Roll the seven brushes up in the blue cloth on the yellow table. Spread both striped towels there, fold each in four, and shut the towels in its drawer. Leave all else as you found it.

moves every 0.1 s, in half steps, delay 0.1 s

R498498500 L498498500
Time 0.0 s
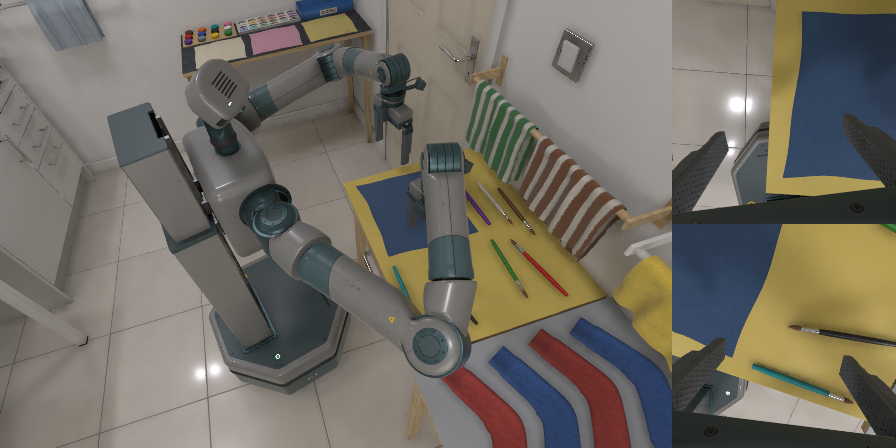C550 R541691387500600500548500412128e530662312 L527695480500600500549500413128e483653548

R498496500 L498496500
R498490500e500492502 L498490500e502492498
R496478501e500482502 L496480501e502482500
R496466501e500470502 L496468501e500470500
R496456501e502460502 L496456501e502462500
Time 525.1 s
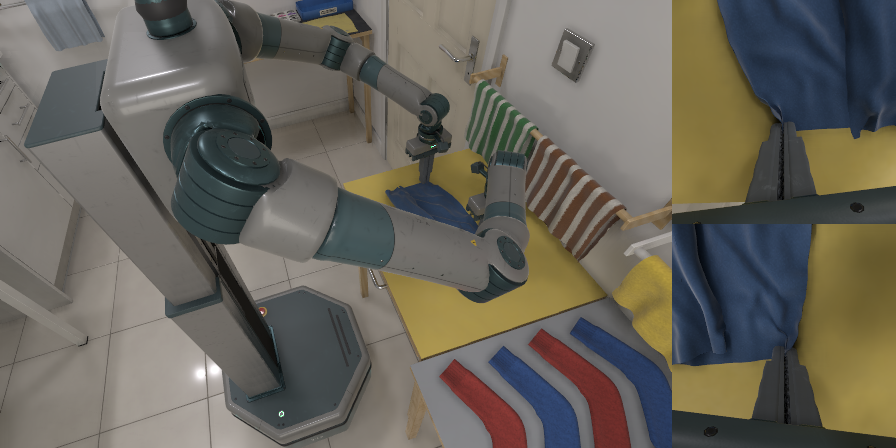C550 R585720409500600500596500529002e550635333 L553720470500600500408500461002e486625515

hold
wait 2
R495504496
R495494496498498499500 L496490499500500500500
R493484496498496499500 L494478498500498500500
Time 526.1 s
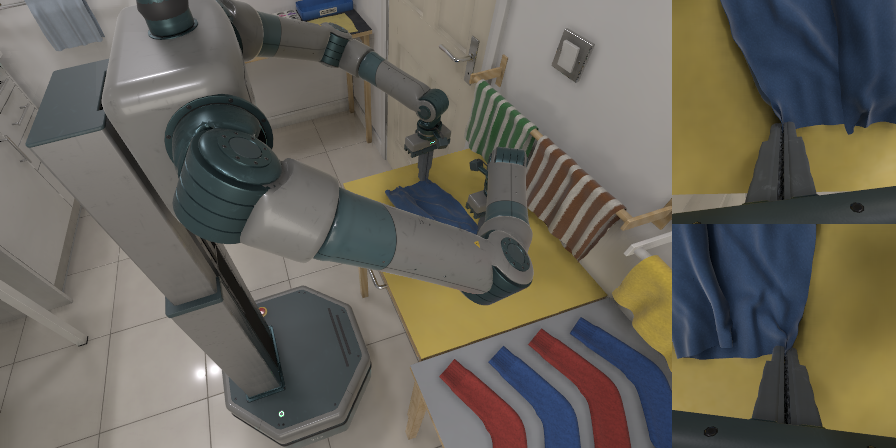C550 R584716408500600500595500532002e551634332 L552716470500600500408500460002e486624517

R486464492500492500500 L483460493500496500500
R484466491500492500500 L483462493
R481466492500492500500 L481464494500496500500
R480468492499492502500 L477464493500496500500
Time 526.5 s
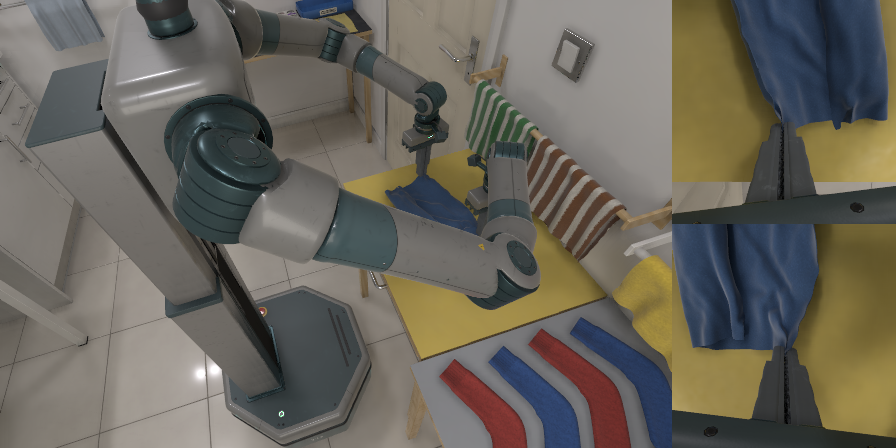C550 R582711407500600500593500536002e552632329 L550710469500600500409500458002e484621519

R478468489499492502500 L473466492500496500500
R476470489 L474466490500496500500
R474472488500492500500 L471470491499496502500
R474474488500492500500 L469470491499496502500
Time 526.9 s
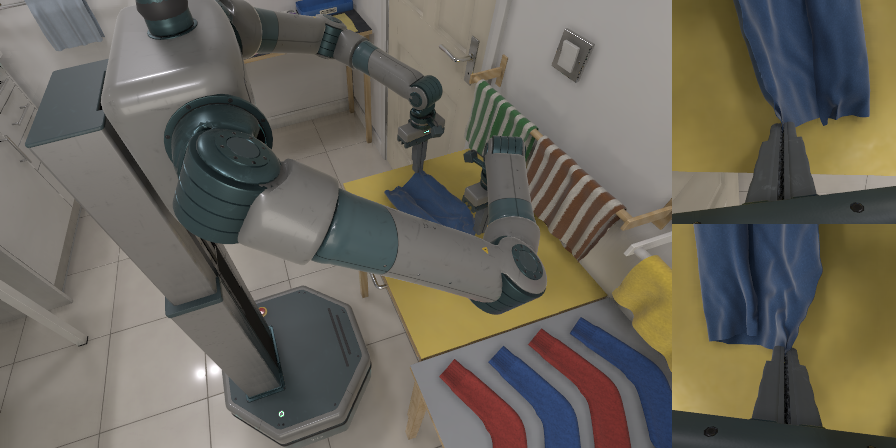C550 R579706406500600499592500539002e553630326 L546705468501600500410501456002e483620521

R472476488500492500500 L467474490499496502500
R471476487500492500500 L466474488500496500500
R468478488500492500500 L466478490500496500500
R468480488500492500500 L464480489500496500500
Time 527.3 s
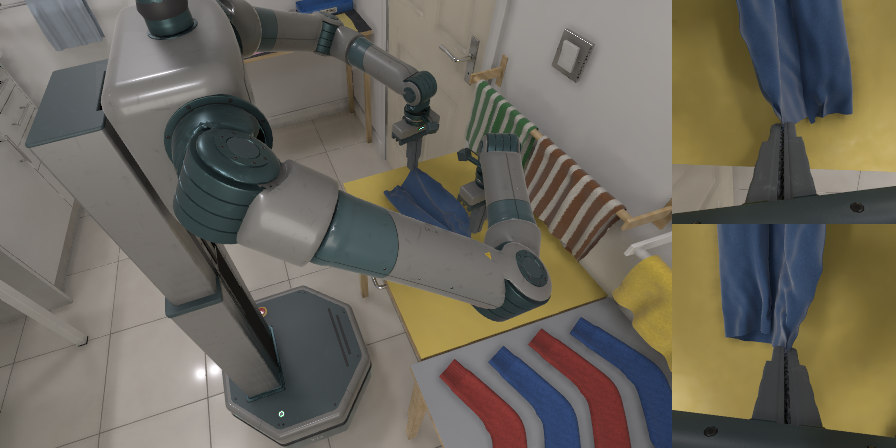C550 R575702404500600499590500543002e553630323 L542700466500600500411500454002e481618524

R466484488 L462484488500496500500
R466486488499494502500 L460486488500496500500
R464490487499492502500 L460490488
R464492487500492500500 L460492488499496502500
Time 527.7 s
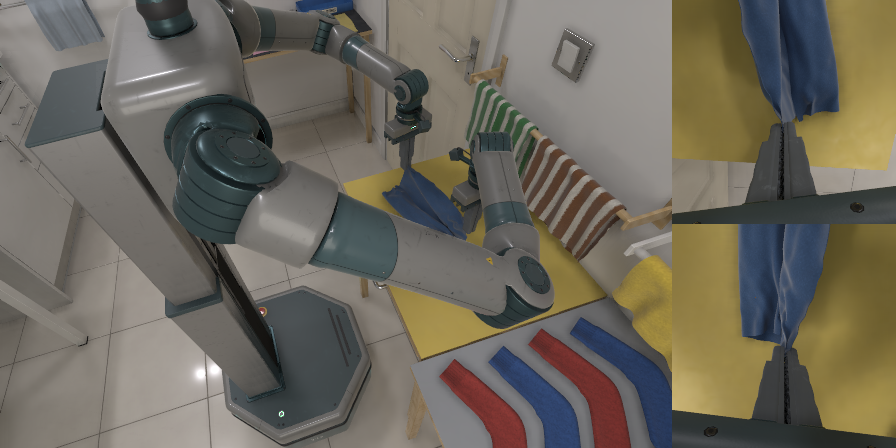C550 R570700402500600499589500546002e553629320 L536698465500600500412500452002e478618525

R464496489500494500500 L462496487
R467500490 L466498488
R470502489 L468502488
R472506489 L470506489e493504502
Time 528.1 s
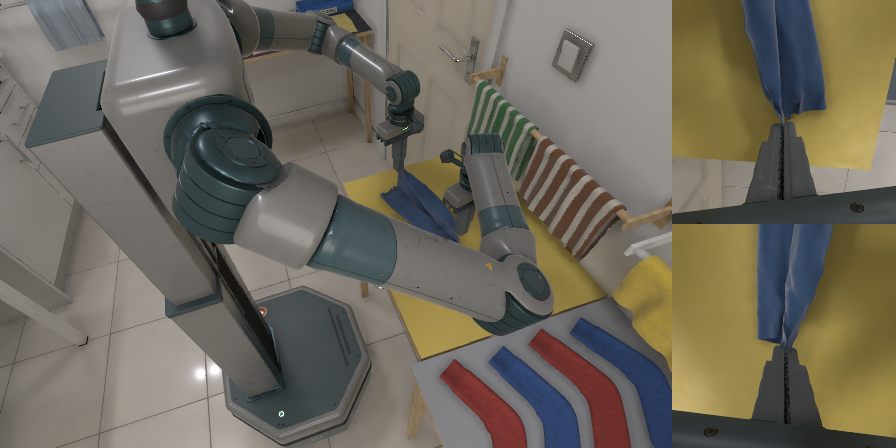C550 R564700401500600499587500549002e552630317 L530698463500600500413500451002e475619527

R472508489 L472510489e493504502
R472510489 L472514489e494506500
R474512490 L474516488
R474514488 L474518488
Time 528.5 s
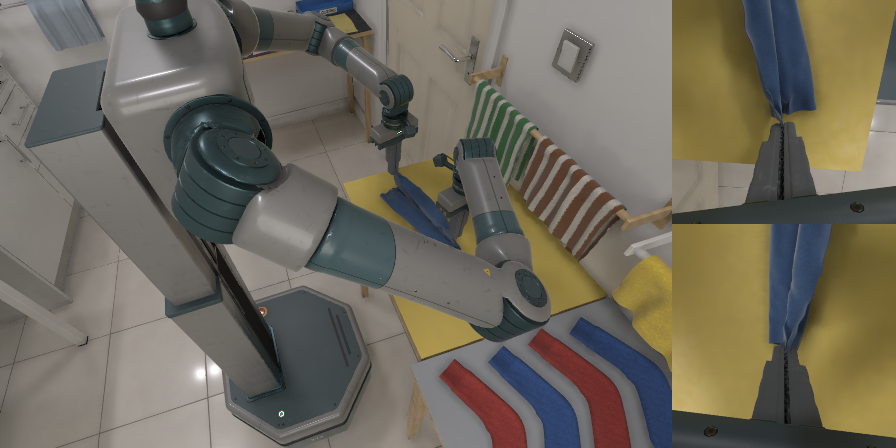C550 R561701399500600499587500549002e551632315 L526700461500600500413499451002e474620527

R476516489 L476518489
R478518489 L478520489
R480520490 L480522490
R482520490 L480524490
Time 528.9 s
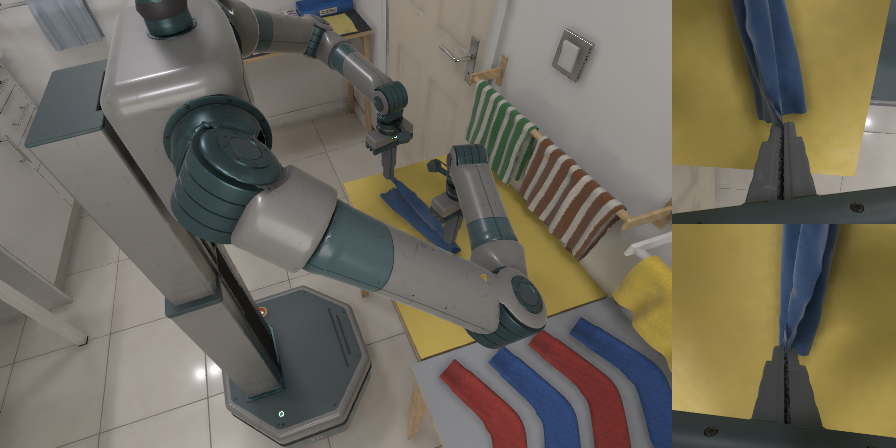C550 R558704398500600499587500549002e550633314 L523703460500600500413499451002e473621527

R482522490 L482524490
R484522491 L484524491
R486524492 L486526492501500498500
R488524492 L488528492
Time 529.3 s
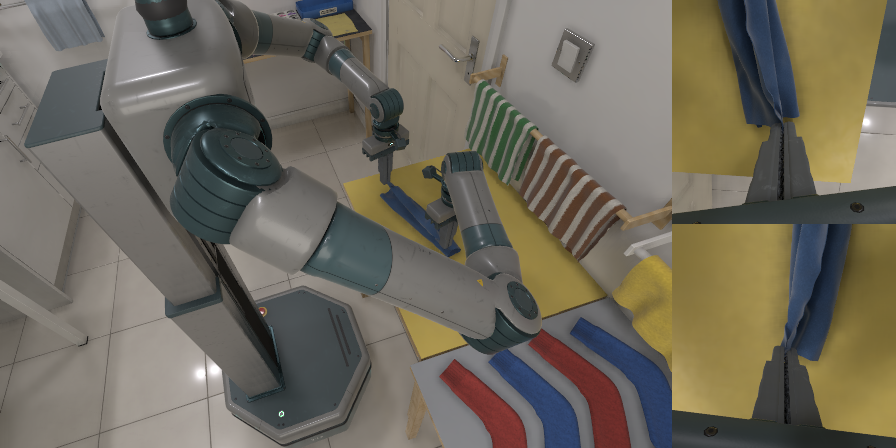C550 R555707397500600499587500549002e548635313 L520707459499600500413499451002e471623526

R490526493 L490528493
R489528495 L491528495
R493528496 L495528496
R495526496 L495528496
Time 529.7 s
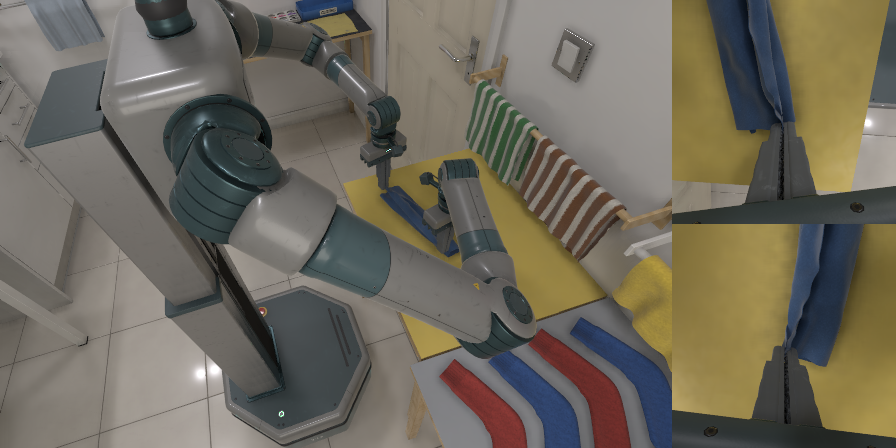C550 R554712396500600499587501549002e547637312 L519711458500600500413500451002e470626525

R499518498 L497520497
R498510499
hold
R498500499
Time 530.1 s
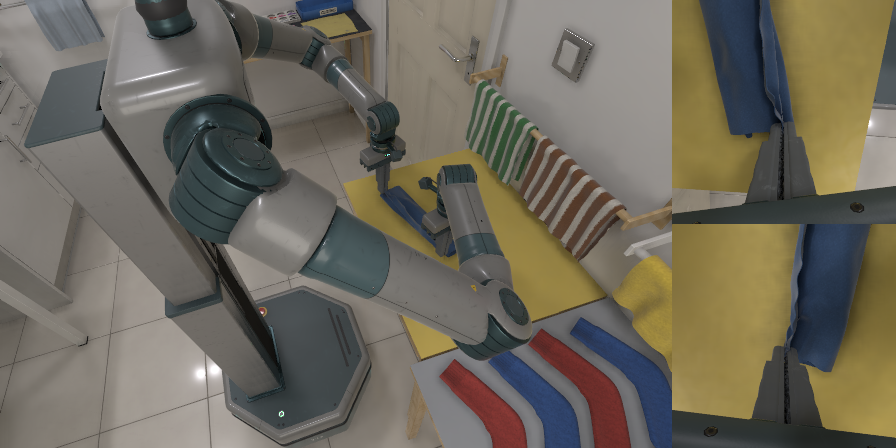C550 R553715395500600499587500549002e546639312 L519715457500600500413500451002e470628524

hold
hold
hold
hold
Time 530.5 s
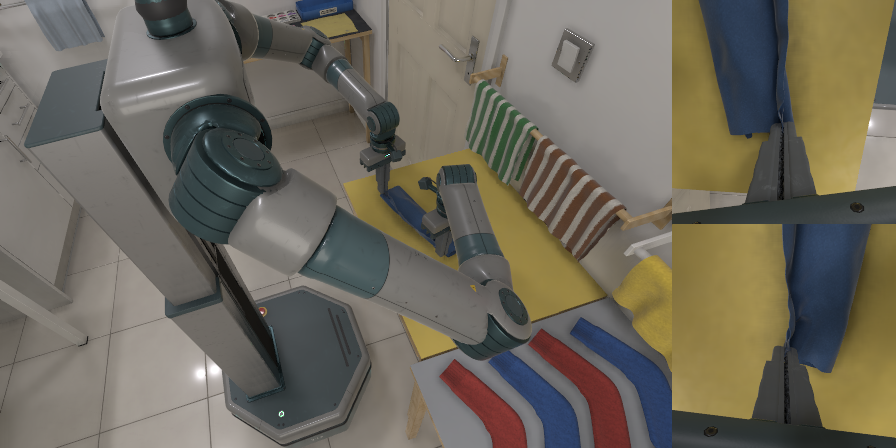C550 R553715395500600499587500549002e546639312 L519715457500600500413500451002e470628524

R498500499 L498502499
R498504499 L498504499
R498506499 L498508499
R499510498 L498510499
R499510498 L499512498
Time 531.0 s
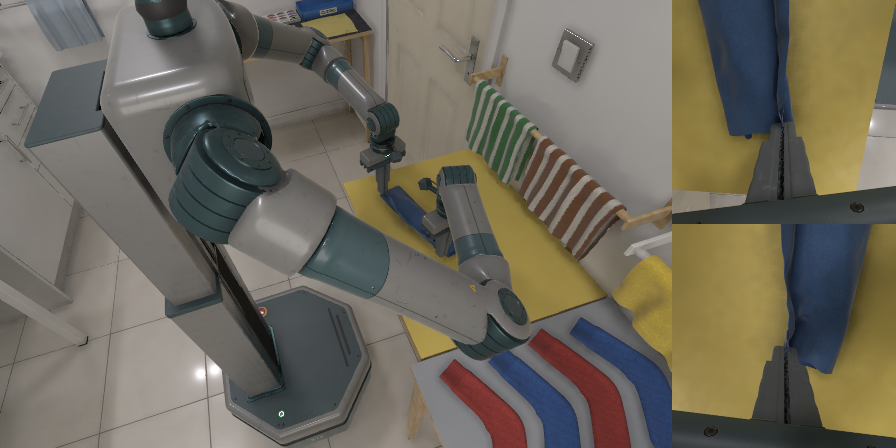C550 R553716396500600499587500549002e546639312 L519716457500600500413500451002e470628524

R499510498 L499512498
R500510500 L497510497
R500508500 L496508499
hold
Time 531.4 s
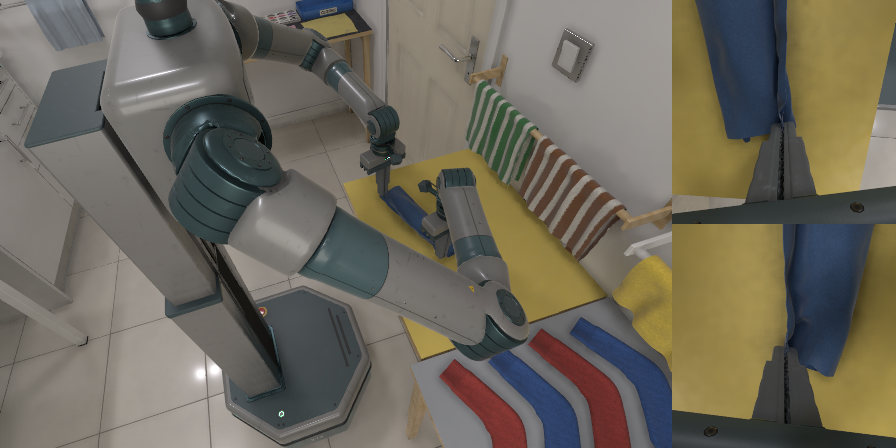C550 R553718395500600499587500549002e545640312 L519718457500600500413500451002e470629524

hold
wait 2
R499498498500498500500
R501498498502498501500 L499498498500498500500
R502498501502496499500
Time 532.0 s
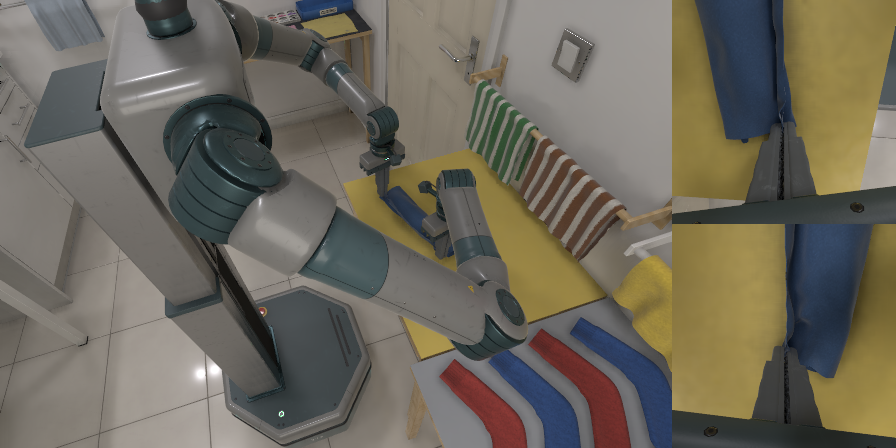C550 R554718395500600499587500549002e545640312 L518718457500600500413500451002e469630524

R504498501 L497498497502496501500
R503498503501496498500 L497498497502496501500
R505498504501494498500 L495498496500494500500
R507498504501494498500 L495498496500494500500
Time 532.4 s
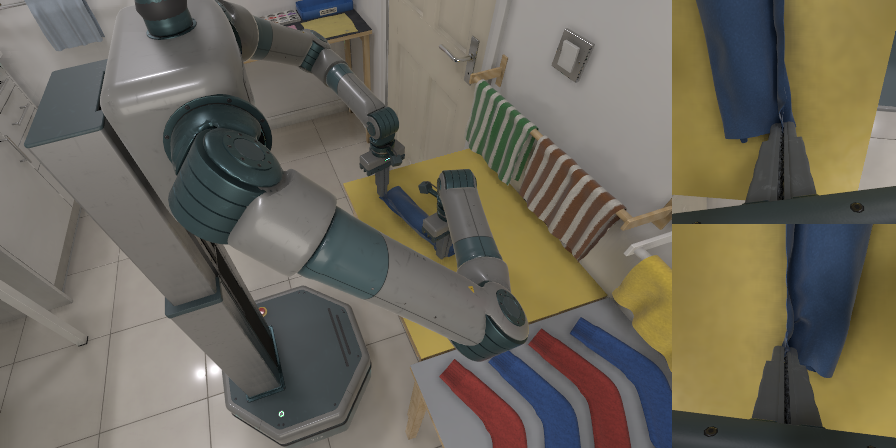C550 R554718396500600500586500551002e545640312 L518718457500600500414500449002e469630523

R511498505501492498500 L494498498500492500500
R511498505501492496500 L495498496500492500500
R512498508501490496500 L493498496500490500500
R514498508501490496500 L493498496500490500500
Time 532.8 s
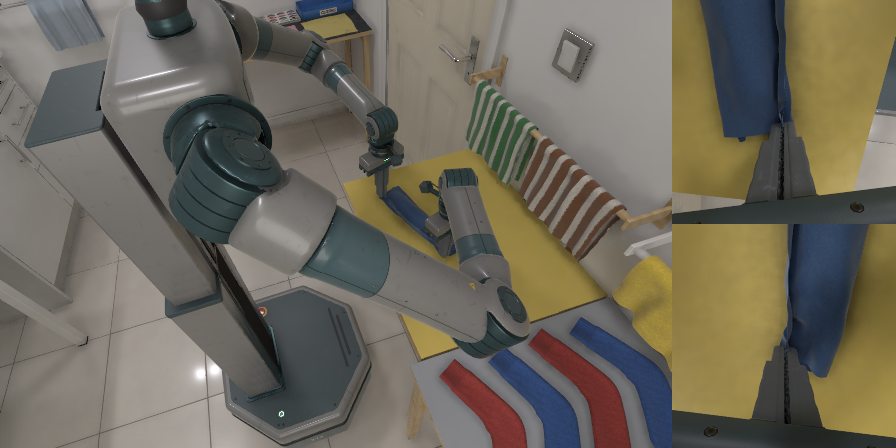C550 R556718397502600501584498554002e546639313 L518718457500600500416500446002e469630523

R516498511501488496500 L491500495500488500500
R516498511501488496500 L491500495500488500500
R517498513501488496500 L492500493500488500500
R517498513502486494500 L492498493500486500500
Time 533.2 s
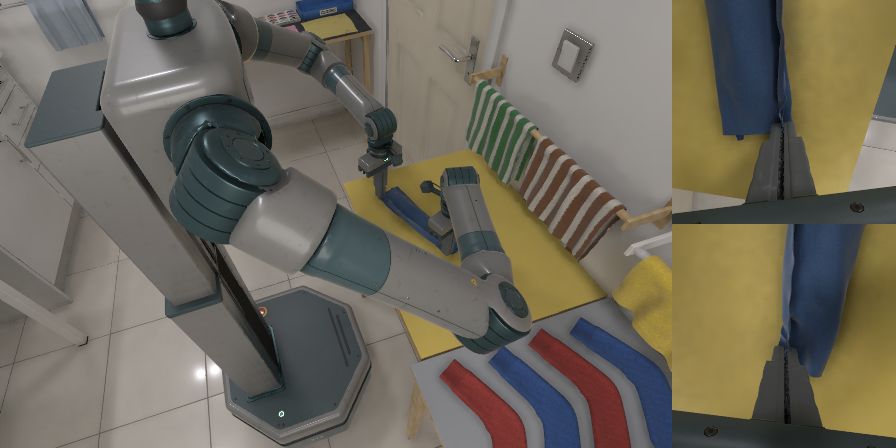C550 R558718399503600501581497559002e546638314 L517718456500600500419500441002e468631523

R519498514502486494500 L490498493500486500500
R518498516500484494500 L490498491500484500500
R520498517500484494500 L490498491500484500500
R520498518500484494500 L490498491500484500500
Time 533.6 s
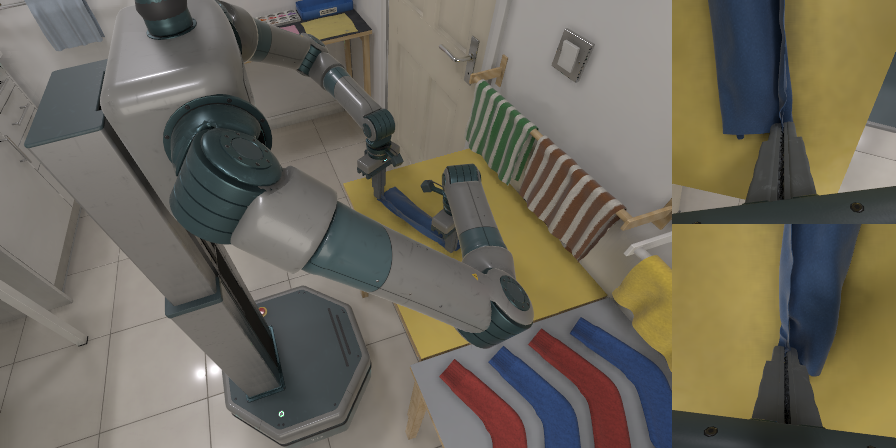C550 R561718401506600502576494565002e547638316 L515718455500600500424500435002e467632523

R520498518502484494500 L490498491500484500500
R515498513
hold
hold
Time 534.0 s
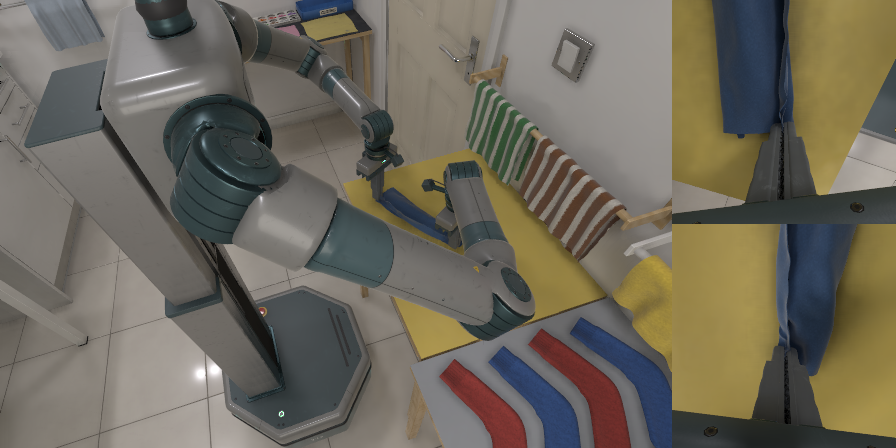C550 R565718404508600503570492571002e549636319 L514718454500600500430500429002e466634522

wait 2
R500498500500498500500 L498498499502498501500
R505498506499494498500 L497498497502494501500
R512498514499488496500 L493498494501488498500
R517496520500484494500 L490498491501484498500
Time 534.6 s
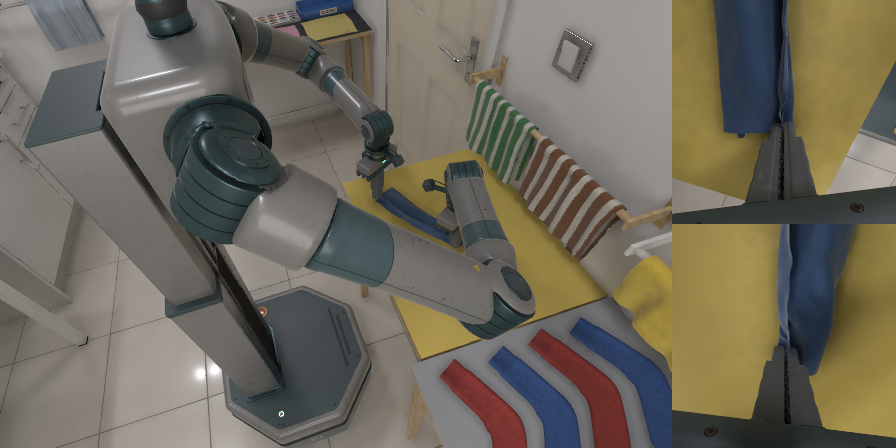C550 R565718405509600503568492573002e549636320 L514718454500600500431500427002e467634522

R520496523500482492500 L488500490500482500500
R522496525500482492500 L489498488500480500500e502506494
R521498527500480492500 L489498488500480500500
R520498529500480492500 L491498487500480500500
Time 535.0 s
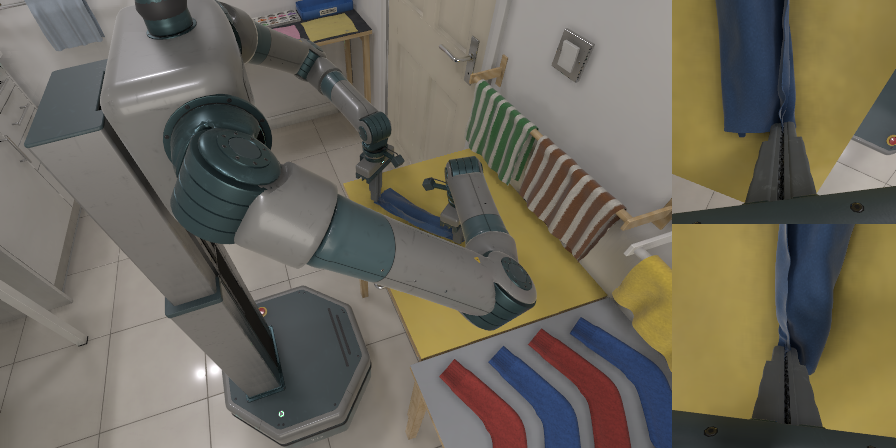C550 R568718408512599504561489578002e550635322 L513718452500600500438500421002e466635521

R519498529498480491500 L491498487500480500500
R519498529498480491500 L491498487500480500500
R518496530498478491500 L491498487500478500500
R518496530498478491500 L489500486500478500500
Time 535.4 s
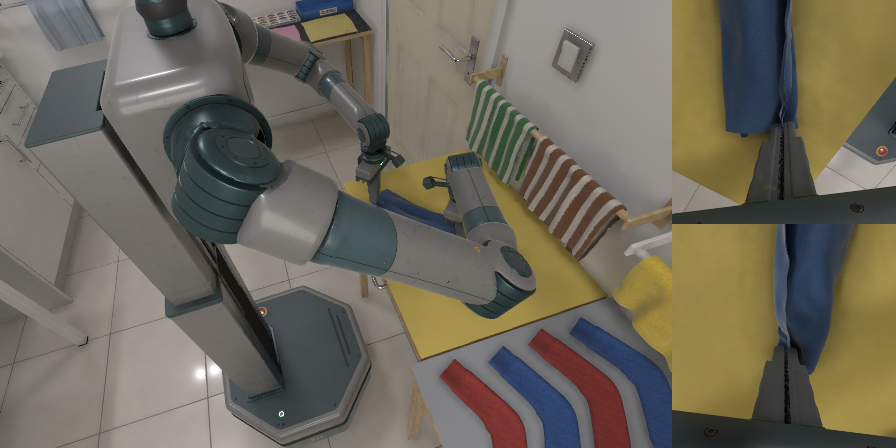C550 R571718413516599505552488584002e551634327 L511718451500600500447500415002e465637520

R518496530498478491500 L490500484500478500500
R517498532498480491500 L490500484500478500500
R515498534498480491500 L492498485500478500500
R515498534498478491500 L494498486500478500500
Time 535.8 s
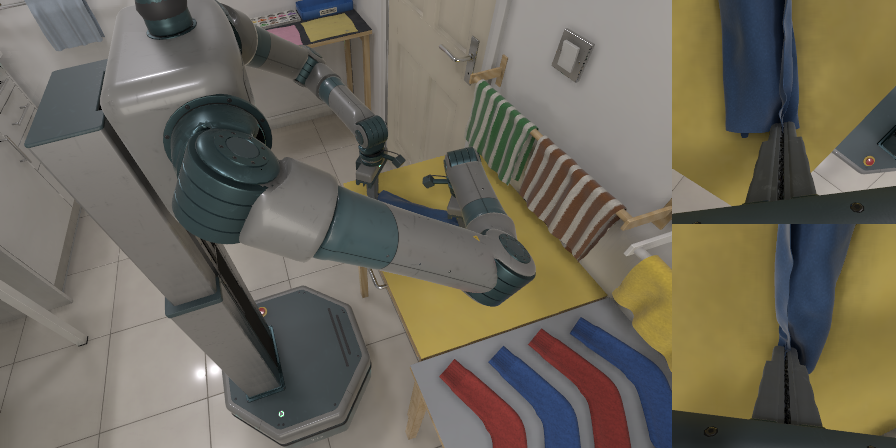C550 R574718418520598506541486590002e551633331 L510718449500600500457500410002e465639519

R515498534498478491500 L494498486500480500500
R512496535498478491500 L492498485500480500500
R512496535498480491500 L492498485502480501500
R510496536497480491500 L494498486502478499500
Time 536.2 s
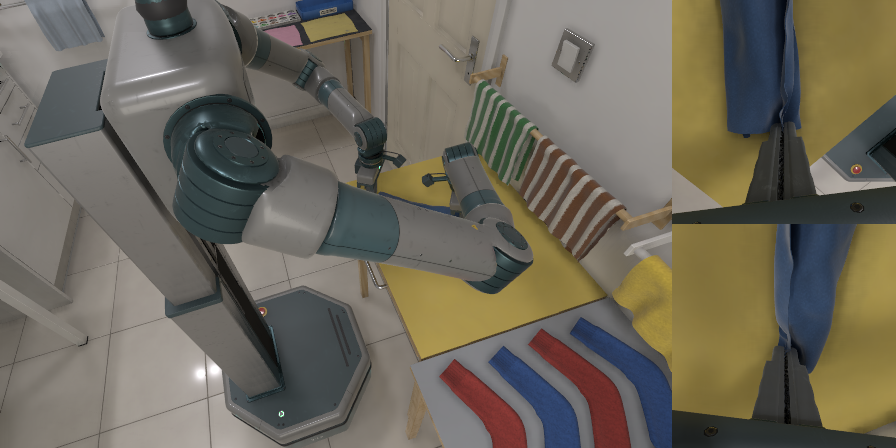C550 R577718424524597507530486594002e552632336 L509718446500600500468500405002e464641518

R507498538497480491500 L496498484501478498500
R507498538497480491500 L496498486500478500500
R507496540498478491500 L495498488500478500500
R507496540498480493500 L497498491500480500500
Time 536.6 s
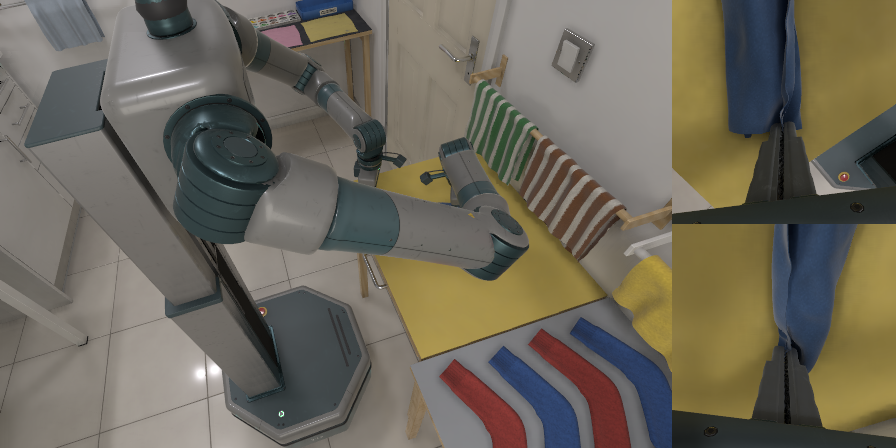C550 R578718430527596508519486597002e552631342 L509718444500600500479500402002e463643516

R506496542498480493500e500488542 L498498491500480500500
R504498543498480493500e499488544 L498498493500480500500
R504498543498480491500 L498500493500480500500
R502498542498482491500 L497500495500480500500
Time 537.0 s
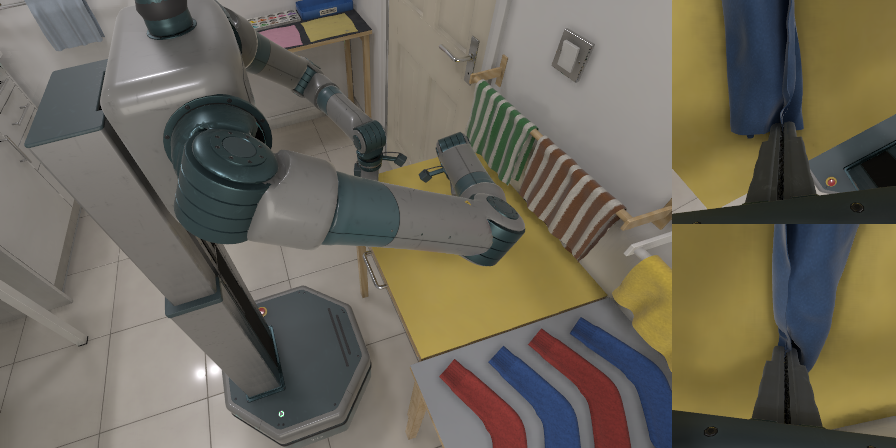C550 R579718436530595510508487599002e552629348 L509718443500600500490500401002e463645514

R502496542498482491500 L497498495500480500500
R499496544498482491500 L499498498500482500500
R498496541498482491500 L499498498500482500500
R497496543500484494500 L498498499502482501500
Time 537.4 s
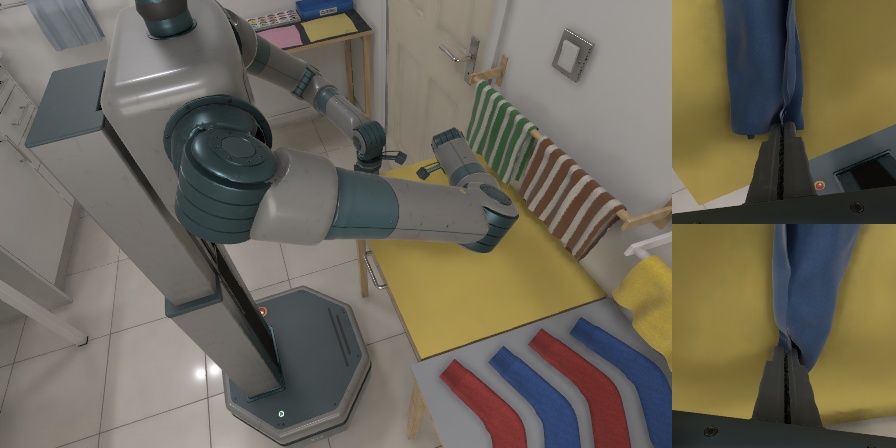C550 R580718443533594512498488599002e551628354 L509718443500600500500500400002e462647514

R497496543500484494500 L498498501502482501500
R496498543500486494500 L498498501501484498500
R494498542500486494500 L499498502501484498500
R492498539500486494500 L499498504501484498500
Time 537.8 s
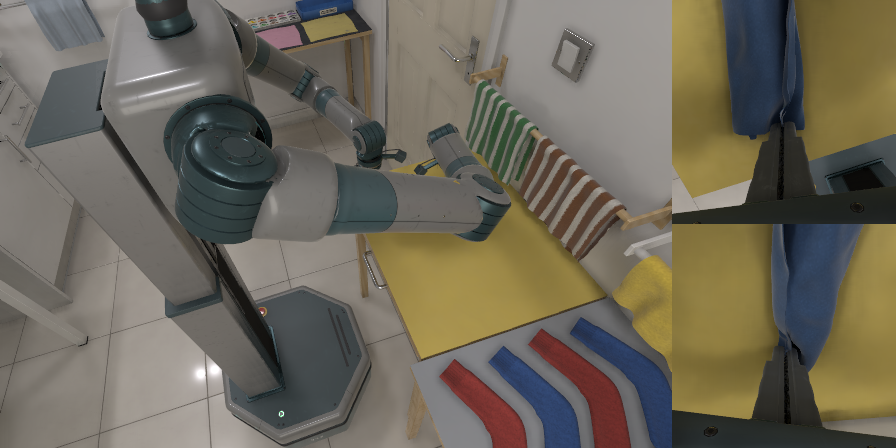C550 R579717450535593514489489599002e549628360 L508718443500600500510500400002e461648513

R493496538500486494500 L499498504500486500500
R494496525
L498500501
hold
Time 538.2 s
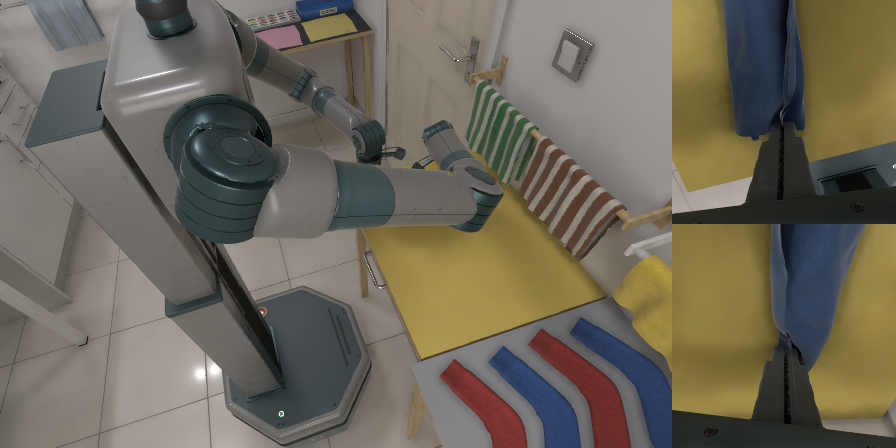C550 R578717456537592516482490598002e547627364 L508718444500600500516500401002e460648513

hold
hold
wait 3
R499498496
hold
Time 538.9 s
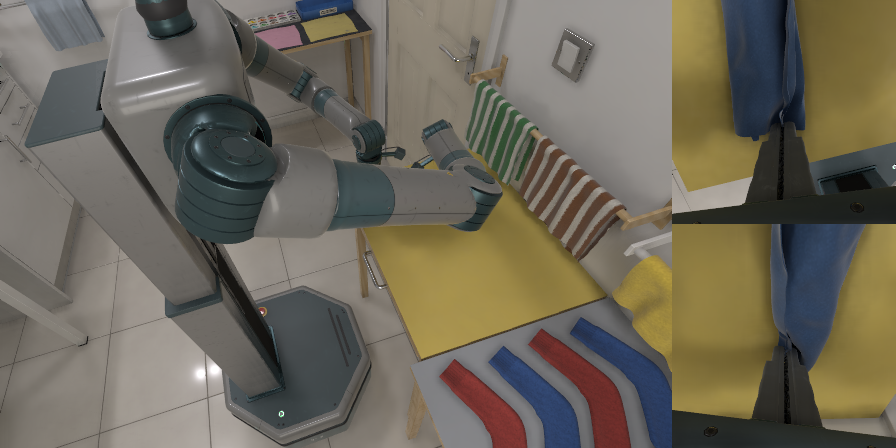C550 R578717456537592516482490598002e547627365 L508718444500600500517500401002e459648513

hold
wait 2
R497498510501496498500 L498498501500496500500
R496498522501494496500 L499498504500492500500
R493498531501490496500 L498498508500488500500
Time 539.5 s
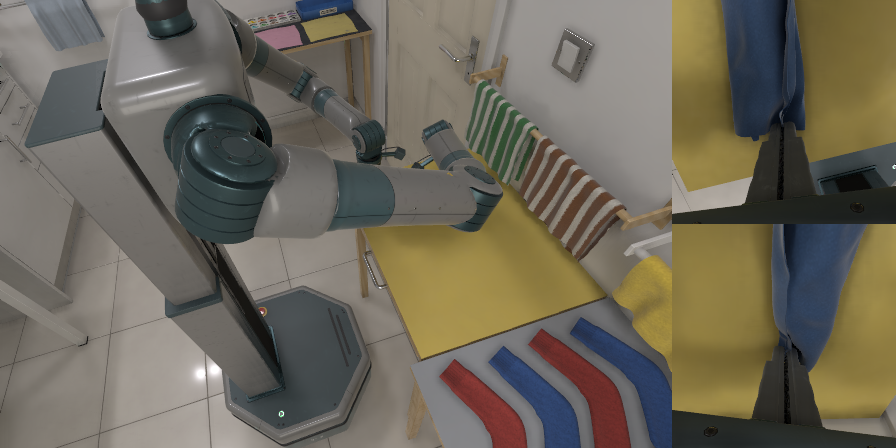C550 R578717456537591516482490598002e547627365 L508718444500600500517500401002e459648513

R490498534499490496500 L497498510502488501500e498494506
R489496536501490496500 L495498511502490501500
R490496534501492496500 L495498511502490501500
R490496533501492496500 L495498511500492500500
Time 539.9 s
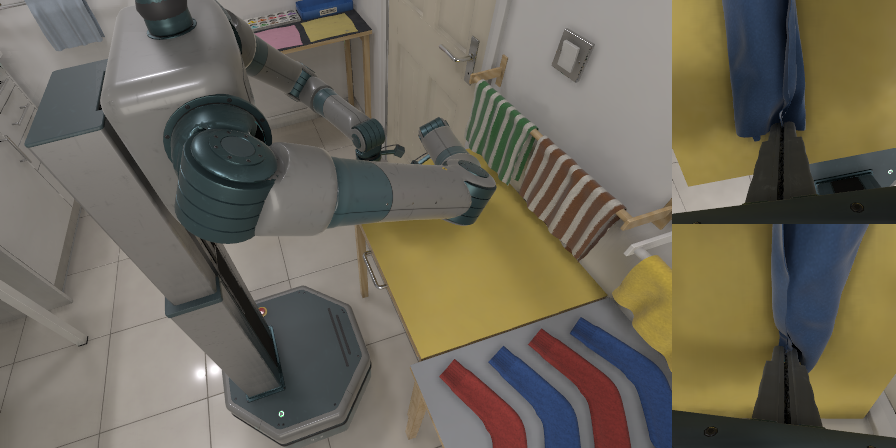C550 R577717462538591519476490597002e545627370 L508718446500600500523500403002e458647514

R491498531503494497500 L495498511500492500500
R491498529503494497500 L494498513500494500500
R490498526 L494498513
R491496524502496499500 L495498515500496500500
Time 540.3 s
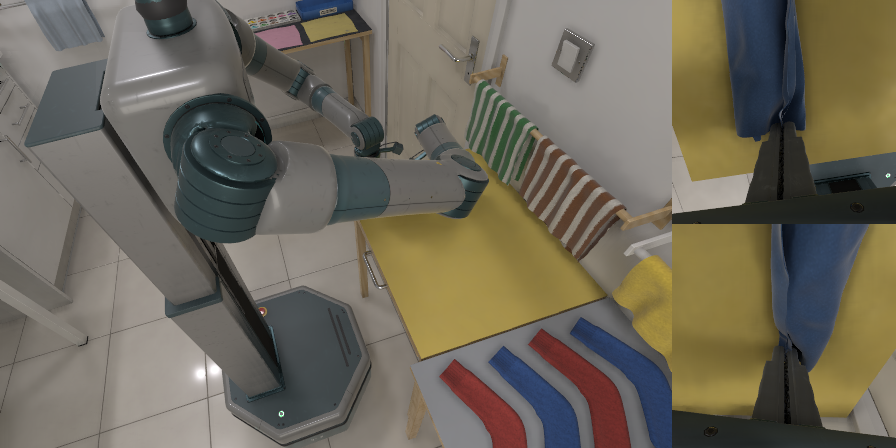C550 R576717467539590520473490596002e543627373 L507718448500600500527500404002e457647515

R491496522502498499500 L495498517
R492496520504498499500 L493498517
R492498520 L493498517
R492498519 L493498517
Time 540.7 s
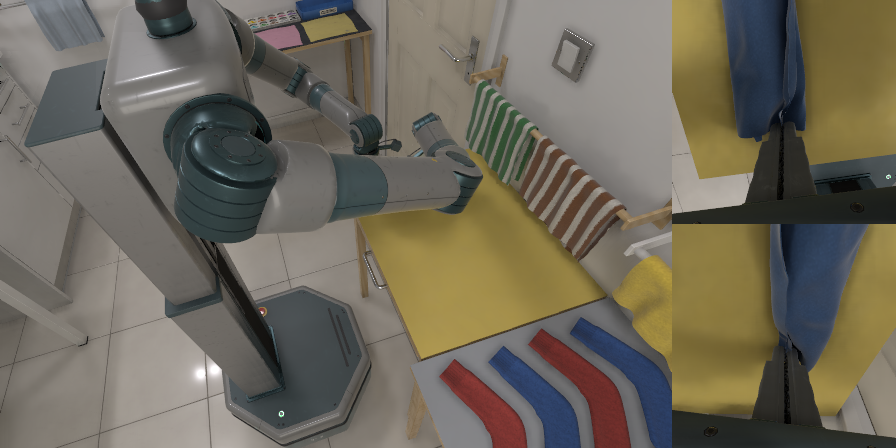C550 R575717471539589522472489595002e541627376 L507718451500600500528500404002e455646517

R493498517504500501500 L492498519
R495498517504500501500 L492498519
R495498515 L493498517
R493496517504500501500 L495498515
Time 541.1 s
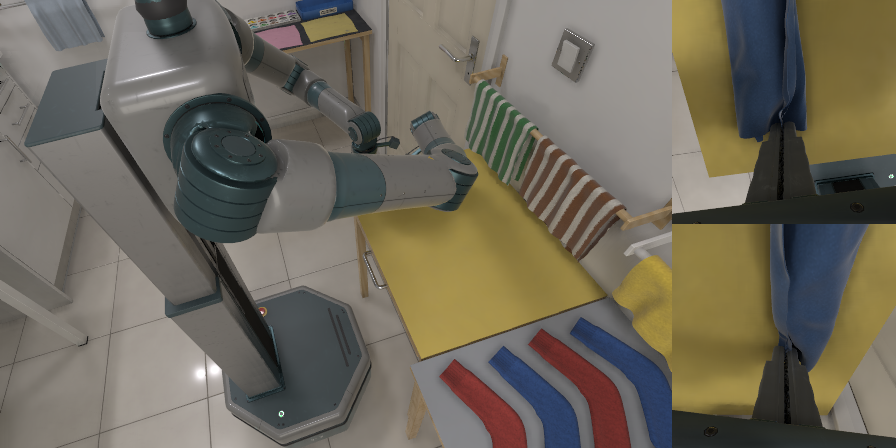C550 R574717474538589524472487595002e540628378 L506718454500600500528500404002e453644519

R493496515 L495498515
R493496515504500499500 L493498515
R494498513 L494498513
R494498513504500501500 L494498513
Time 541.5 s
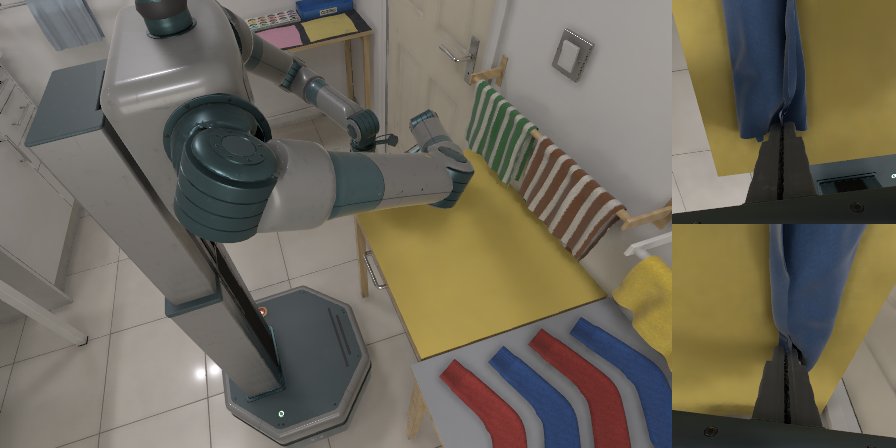C550 R573717477538589525472485595002e539628380 L505718457500600500528500404002e451643521

R495498511 L495498511
R495498511 L495498511
R495498509502500501500 L495498509
R495498509 L495498509
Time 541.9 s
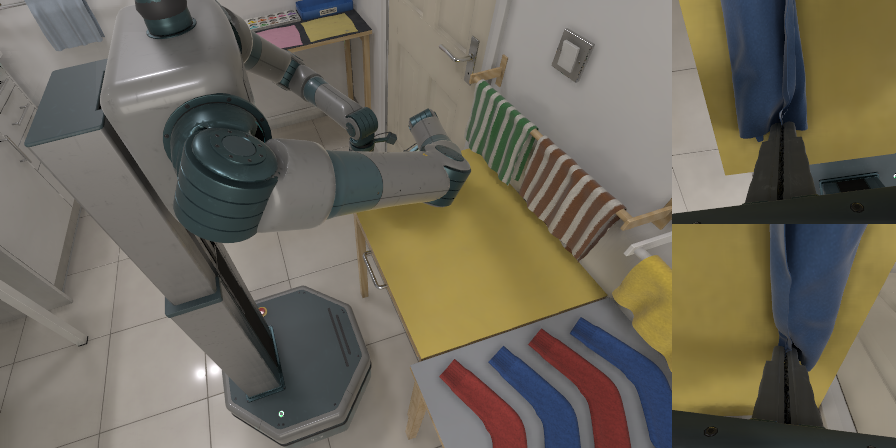C550 R572717479537589526472484595002e538628381 L504718459500600500528500404002e449642522

R496496507 L496498507
R496496505502498499500 L496498505
R497498503 L497498503
R498498501
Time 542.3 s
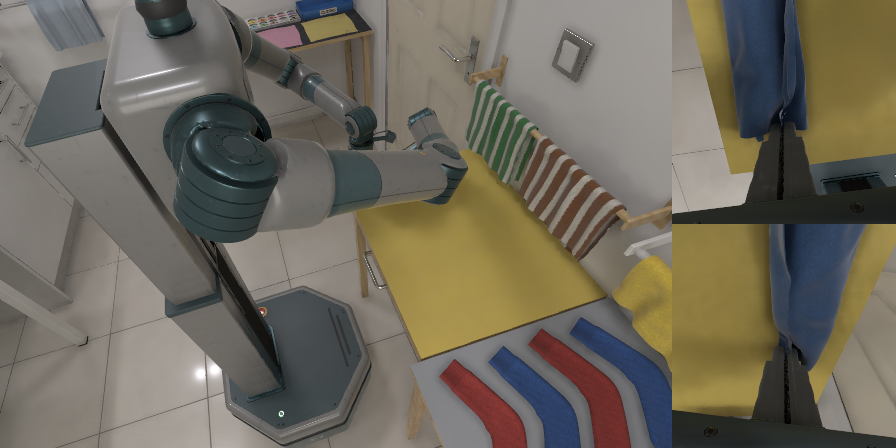C550 R572717480537589527472483594002e537628383 L504718460500600500528500404002e448641523

R498498499502500501500 L498498501
hold
hold
hold
